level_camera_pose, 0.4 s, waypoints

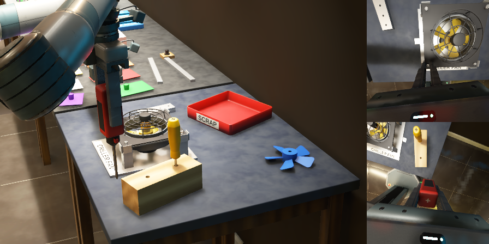R -167 499 1114, 0 100 0, 50 0 -87, 42. L -229 688 1528, 0 100 0, 46 0 -89, 13. Base. Camera 777, -1 42 91, 100 3 0
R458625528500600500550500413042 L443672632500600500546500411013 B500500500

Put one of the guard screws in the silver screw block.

R458625528500600500550500414031 L443671632500600500554500416000
